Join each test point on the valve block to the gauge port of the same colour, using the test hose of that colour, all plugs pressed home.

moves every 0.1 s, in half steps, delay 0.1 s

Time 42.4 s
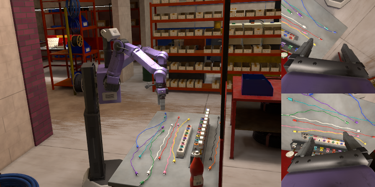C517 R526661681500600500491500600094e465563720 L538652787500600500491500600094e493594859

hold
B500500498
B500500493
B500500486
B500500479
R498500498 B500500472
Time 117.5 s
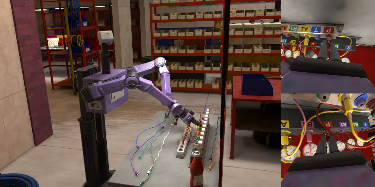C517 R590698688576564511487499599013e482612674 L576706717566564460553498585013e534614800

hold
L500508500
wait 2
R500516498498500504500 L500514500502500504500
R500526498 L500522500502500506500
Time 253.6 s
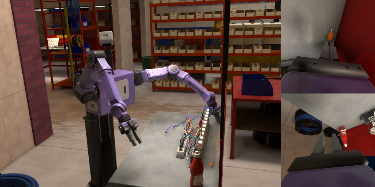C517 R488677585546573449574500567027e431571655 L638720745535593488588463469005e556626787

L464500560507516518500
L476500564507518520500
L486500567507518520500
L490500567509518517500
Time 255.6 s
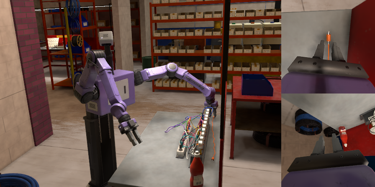C517 R488677585546573449574500567027e431571655 L633716768520597516584491447027e555623791

L511482517543496483500
L513488519543496483500
L513490517541498485500
L511492513537498486500
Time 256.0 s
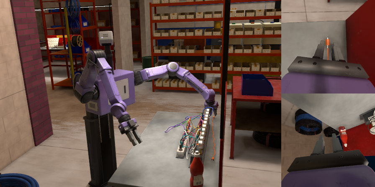C517 R488677585546573449574500567027e432571655 L635713771529586542585497447027e557620781

L509494509531498488500
L504496506521498491500
L502498504
hold
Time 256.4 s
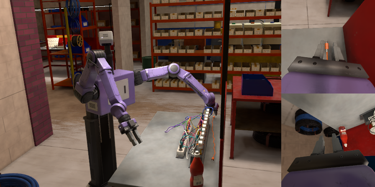C517 R488677585546573449574500567027e432571655 L636712772533577554585500448027e557621774

L500500502502500500500
hold
L500500500
hold
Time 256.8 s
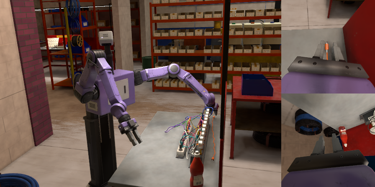C517 R488677585546573449574500567027e432571655 L636712772533577555585500448027e557621774

hold
L498504500500490500500
L498508500500480500500
L498520500500472500500
L498530500500470500500
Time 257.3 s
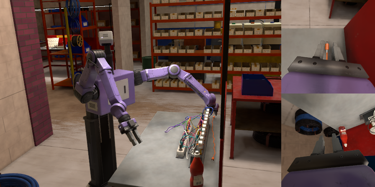C517 R488677585546573449574500567027e432571655 L636713773529577558589500455027e558624771

L498536498500478498500
L498532500
L498520500
hold
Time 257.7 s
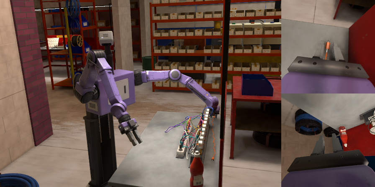C517 R488677585546573449574500567027e432571655 L636718772523576560593500464027e558630767

hold
L500502500500500500473
hold
L502502500
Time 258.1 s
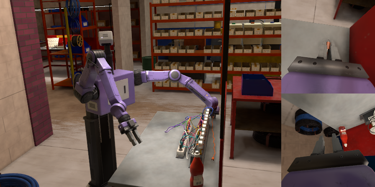C517 R488677585546573449574500567027e432571655 L635719772523576560593500464013e558630766

hold
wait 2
L502488500
L502474500
L504448504498500500500
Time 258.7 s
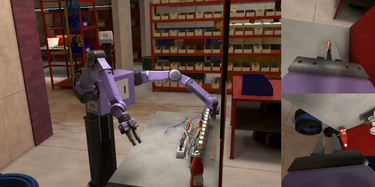C517 R488677585546573449574500567027e432571655 L636718772523576560593500464013e558629767

L507430512496500500500e500456532
L516414525488496499500e496452556
L523410539480490495500
L523406543469484492500
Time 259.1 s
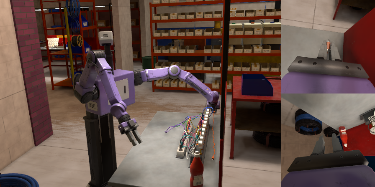C517 R488677585546573449574500567027e432571655 L638705775523579556594497466013e558621774

L517402541461482489500
L502396532457480489500
L492392525455480487500
L483390517455480489500
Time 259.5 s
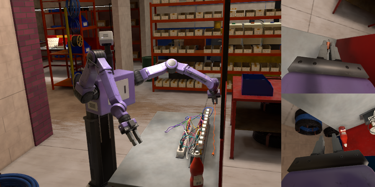C517 R488677585546573449574500567027e432571655 L639688781524589539596484478013e553612791

L479392511455480489500e453486605
L477390510457480489500e452502599
L474390508457480489500e454518593
L472390506457480489500e458554589
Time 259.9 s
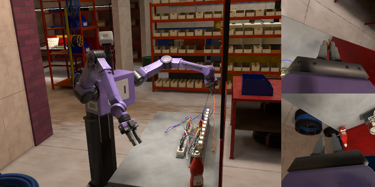C517 R488677585546573450574500567027e431571655 L636670783527594518596473495013e545611808

L468390504455480489500e471594576
L462392506455480489500
L459392513455480489500
L451396519457478489500
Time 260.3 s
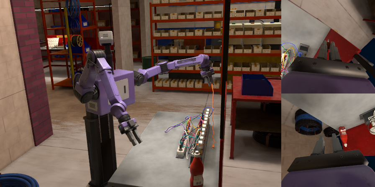C517 R488677585546573450574500567027e432571655 L631654783532595499594468510013e541623817

L445398520457478489500e481568521
L439400518457478489500e477550522
L435404518455478489500e473538524
L431406519455480489500e470530526
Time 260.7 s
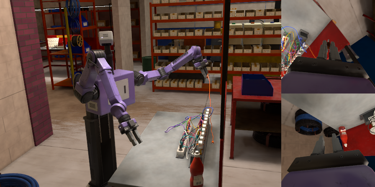C517 R488677585546573449574500567027e432571655 L621635786541588478589466532013e537638822

L427410519455480489500e466526528
L425410519455480491500e466524526
L423410517455480491500e468520524
L423408517455480489500e471516520
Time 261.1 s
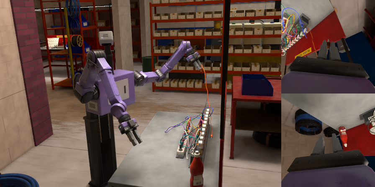C517 R488677585546573449574500567027e432571655 L609620789551577462582471550013e531643827

L425408517455480489500
L425408517455480489500
L425408517455480489500
L429412517455482489500
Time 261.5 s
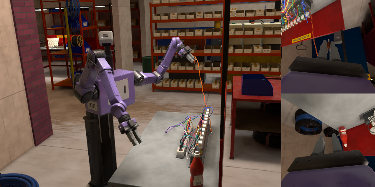C517 R488677585546573449574500567027e432571655 L598607792560564451574479564013e528646829

L435418516455482489500
L445428514457482489500
L455440511461484489500e481514509
L466454508467486492500
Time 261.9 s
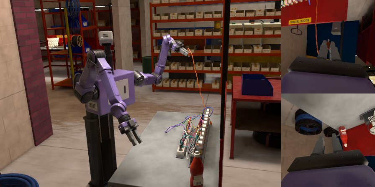C517 R488677585546573449574500567027e432571655 L586593795570544444565494576013e525649830

L476466506476490494500
L486480503
hold
L498498500
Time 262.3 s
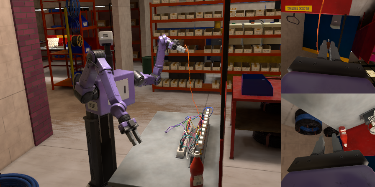C517 R488677585546573449574500567027e432571655 L583588795574536443561500579013e523650831

hold
hold
hold
hold
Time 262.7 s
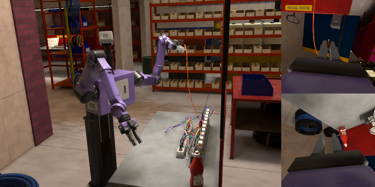C517 R488677585546573449574500567027e432571655 L583588795574536443561500579013e523650831

hold
hold
hold
hold
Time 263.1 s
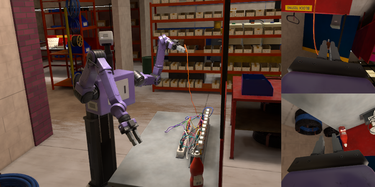C517 R488677585546573449574500567027e432571655 L583588795574536443561500579013e523650831

hold
hold
hold
hold
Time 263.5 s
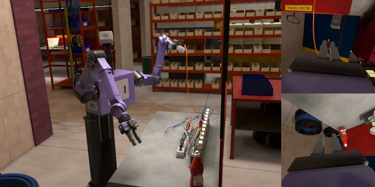C517 R488677585546573449574500567027e432571655 L583588795574536443561500579013e523650831

hold
hold
hold
hold
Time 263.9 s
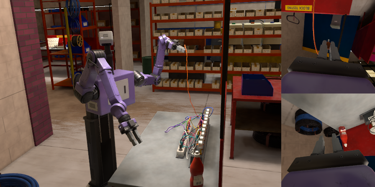C517 R488677585546573449574500567027e432571655 L583588795574536443561500579013e523650831

L495506492
L493512482500498502500
L486524469
L481534455502496504500
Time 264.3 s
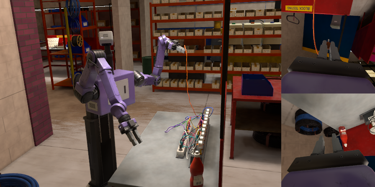C517 R488677585546573449574500567027e432571655 L583590794574537444561500580013e523651831

L476544443502496504500
L472550434502496506500
L471554430502496506500
L469556428502496506500
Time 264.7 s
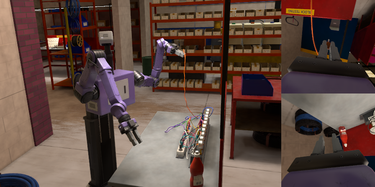C517 R488677585546573449574500567027e432571655 L578598783575539446558501581013e519656831

L469556428504496506500
L469556428
L477548431502498506500
L488538435502496506500e504500498
